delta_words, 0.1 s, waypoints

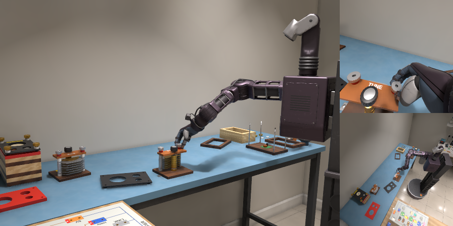R 45 347 1332, -39 90 -16, -38 0 93, 7, tips 0 30 101, 21 47 105, 5 52 104, -8 35 48, -18 35 43. Base. Camera 455, 0 15 99, 100 -1 0

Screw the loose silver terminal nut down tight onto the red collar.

R right 2 up 2 away 2 tipaway 0 close 7t513520493i496488495m499488495r500501500l500499501 B500500499
